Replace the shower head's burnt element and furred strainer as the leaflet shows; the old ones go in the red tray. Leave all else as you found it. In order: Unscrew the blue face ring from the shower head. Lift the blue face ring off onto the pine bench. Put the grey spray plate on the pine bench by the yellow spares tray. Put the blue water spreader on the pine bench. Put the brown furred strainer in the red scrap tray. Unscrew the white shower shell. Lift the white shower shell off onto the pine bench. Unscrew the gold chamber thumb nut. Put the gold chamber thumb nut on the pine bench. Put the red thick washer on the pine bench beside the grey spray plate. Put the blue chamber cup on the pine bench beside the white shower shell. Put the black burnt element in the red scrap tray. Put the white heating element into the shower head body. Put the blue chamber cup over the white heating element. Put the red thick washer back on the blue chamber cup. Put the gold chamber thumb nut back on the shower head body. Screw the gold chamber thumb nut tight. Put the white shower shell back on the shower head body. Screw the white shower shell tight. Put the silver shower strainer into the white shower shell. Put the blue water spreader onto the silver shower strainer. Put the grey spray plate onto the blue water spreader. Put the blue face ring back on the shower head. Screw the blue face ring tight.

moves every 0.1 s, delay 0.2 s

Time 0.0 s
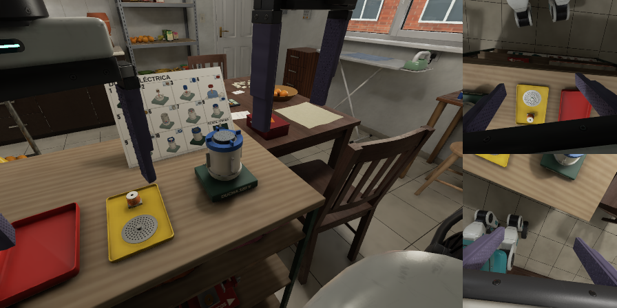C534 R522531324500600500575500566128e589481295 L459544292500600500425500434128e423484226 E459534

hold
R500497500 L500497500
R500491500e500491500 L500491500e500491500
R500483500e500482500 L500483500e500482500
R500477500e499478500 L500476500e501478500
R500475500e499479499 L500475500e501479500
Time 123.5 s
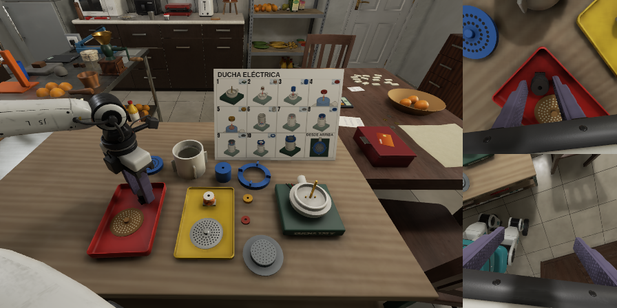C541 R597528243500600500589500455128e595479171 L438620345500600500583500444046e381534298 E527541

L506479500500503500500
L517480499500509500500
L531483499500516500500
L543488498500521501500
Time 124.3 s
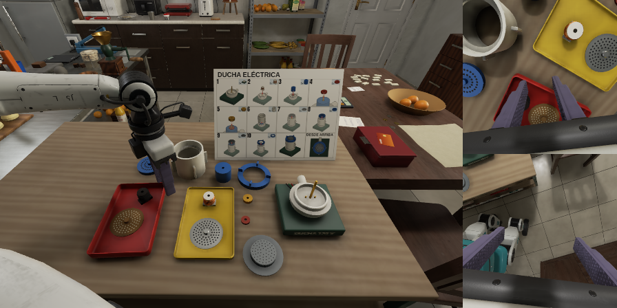C541 R597528243500600500589500455128e595479171 L459608344500600500558500418046e391528308 E527541

L546504498500521499500
L534510498500517499500
L520511499500512499500
L508506500
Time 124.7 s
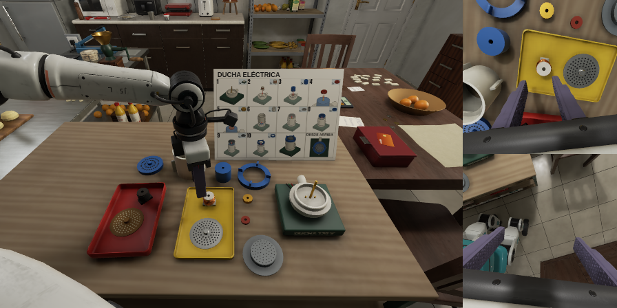C541 R597528243500600500589500455128e595478171 L480609342499600500527500404046e409524320 E527541

L502501500
hold
hold
L500509499e503499501
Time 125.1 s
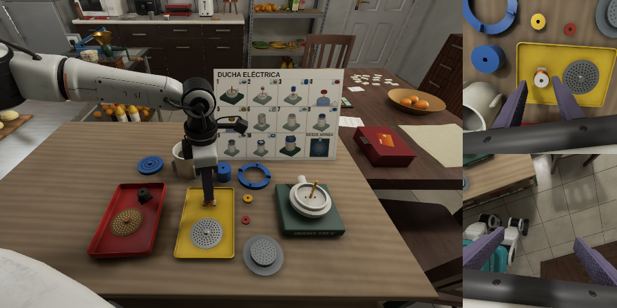C541 R597528243500600500589500455128e595479171 L484611342500600500520500402046e414525322 E527541

L500518497
L500520498
L500517499
L500509500
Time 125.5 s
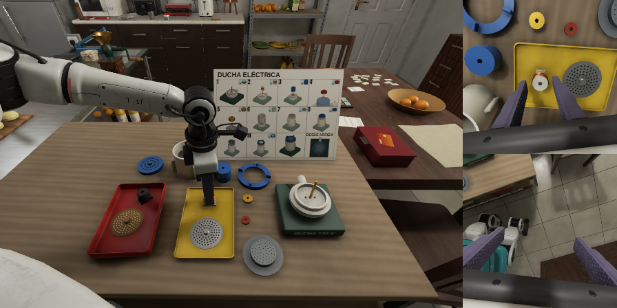C541 R597528243500600500589500455128e595479171 L484616341500600500520500402046e415526323 E527541

L500503500
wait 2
L500500500500500500460
L500500500500500500460
L500500500500500500460
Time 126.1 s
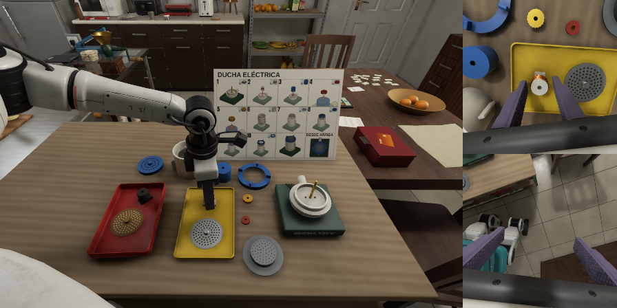C541 R597528243500600500589500455128e595479171 L484620341500600500520500402046e415528323 E527541

hold
hold
L500500500500500500468
hold
hold
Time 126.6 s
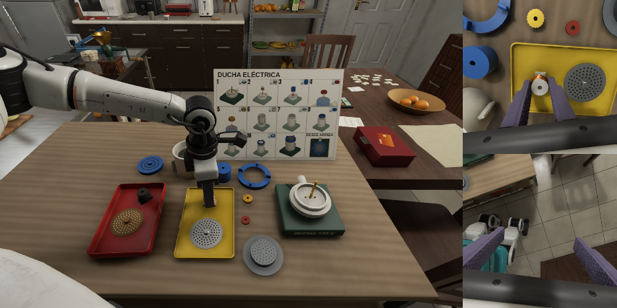C541 R597528243500600500589500455128e595479171 L484620341500600500520500402031e415528323 E527541

L504492500
L511478499
L523469498
L538467497
L549468496
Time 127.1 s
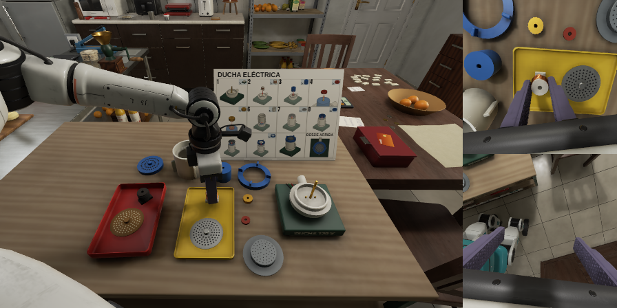C541 R597528243500600500589500455128e595479171 L487614341500600500520500402031e416526323 E527541

L553469495
L553470495e549484503
L553471496e550484499
L554472496
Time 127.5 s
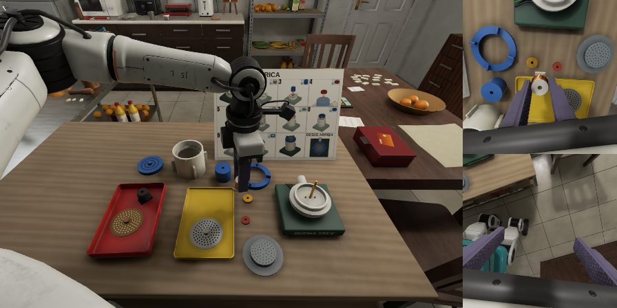C541 R597528243500600500589500455128e595479171 L508600339500600500520500402031e433520327 E527541

L555473496
L554477496
L553483495
L546494496
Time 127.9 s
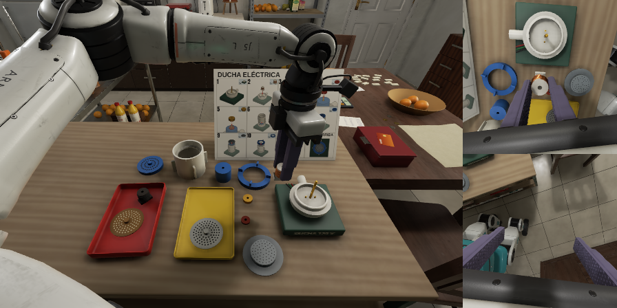C541 R597528243500600500589500455128e595479171 L532588337500600499520499402031e456515325 E527541

L533507498
L518512500
L506508501
hold
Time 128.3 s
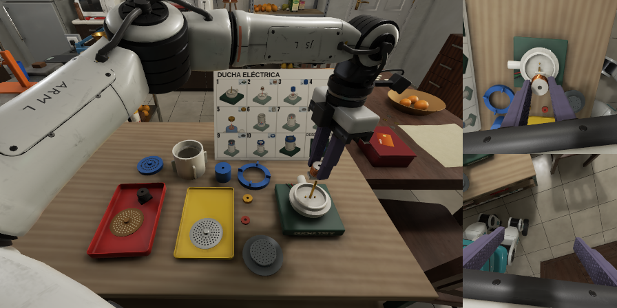C541 R597528243500600500589500455128e595479171 L550587335499600499520499402031e476516319 E527541

L500500500
hold
hold
L499504500
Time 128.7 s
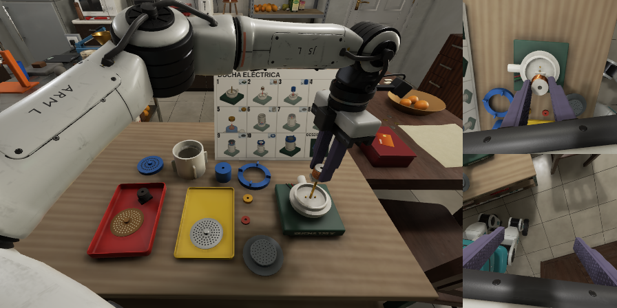C541 R597528243500600500589500455128e595479171 L551588336500600500520500402031e477518319 E527541

L499508500500499500500
L500509500500498500500
L500507500
L500504500500499500500
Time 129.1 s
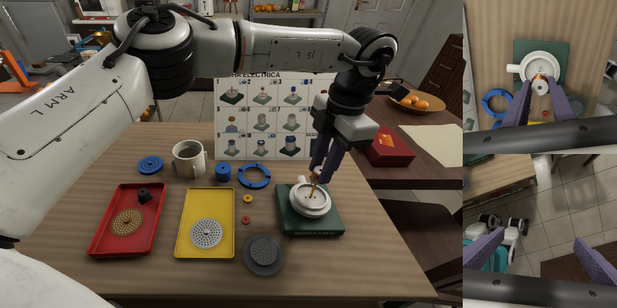C541 R597528243500600500589500455128e595479171 L550590336500600500521500402031e477518319 E527541

hold
hold
hold
L500512500
L500524500
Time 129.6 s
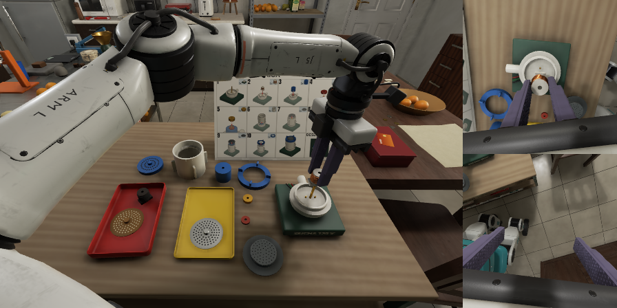C541 R597528243500600500589500455128e595479171 L550592336500600500522500403031e477519319 E527541

L500528500
L501524500
L500519500
L500514500
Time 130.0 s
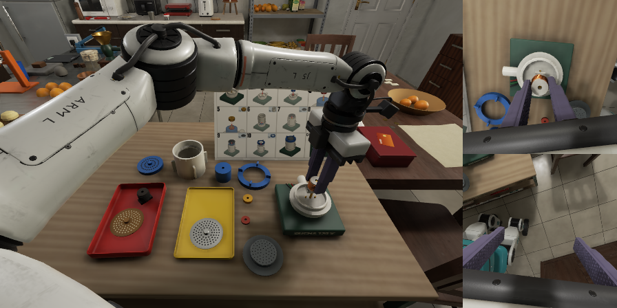C541 R597528243500600500589500455128e595479171 L550600336500600500522500403031e478523320 E527541

L500508500
L500502500
hold
hold
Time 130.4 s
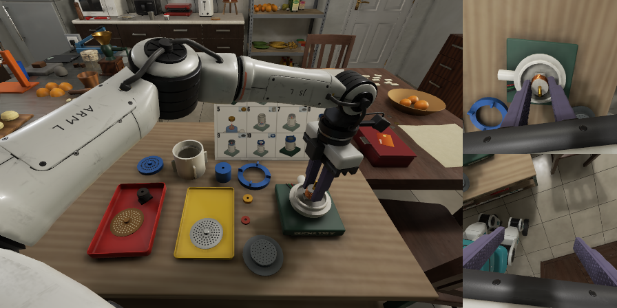C541 R597528243500600500589500455128e595479171 L550606336500600500522500403031e478526320 E527541

L500501500500500500532
hold
hold
hold
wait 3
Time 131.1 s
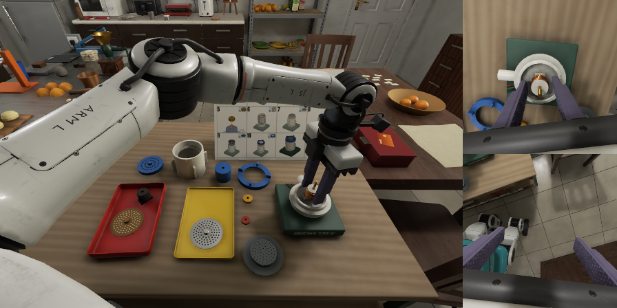C541 R597528243500600500589500455128e595479171 L550606336500600500522500403056e478527320 E527541

hold
L500493500
L500482500
L500474500
L500472500
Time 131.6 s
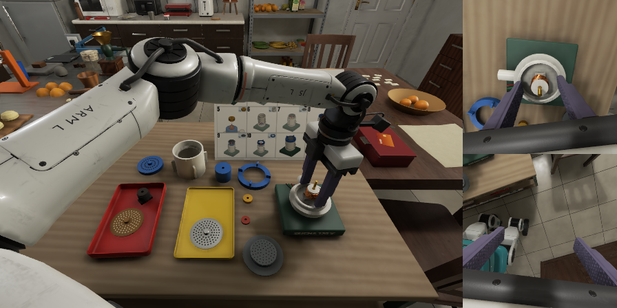C541 R597528243500600500589500455128e595479171 L550605336500600500522500403063e478526320 E527541

L495474503
L485478508
L472485516e474488508
L460495523e464492511
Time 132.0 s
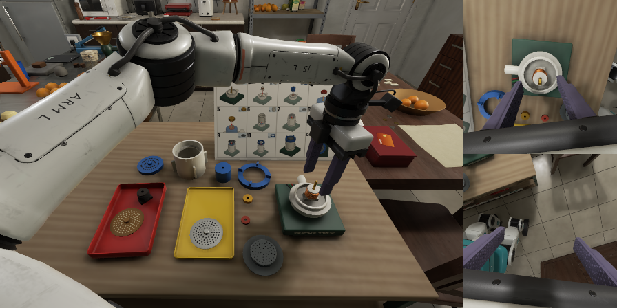C541 R597528243500600500589500455128e595479171 L550594336500600500522500403063e476520320 E527541

L452503527500499500500
L450506528
L450508527
L451510527499499501500
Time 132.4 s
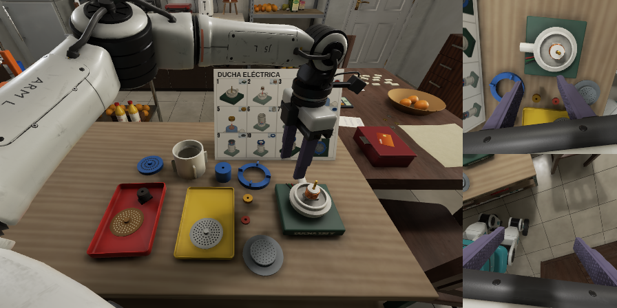C541 R597528243500600500589500455128e595479171 L534590345500600500523500403063e461517325 E527541

L451511527
L451512527
L453516526
L456522524e473509499
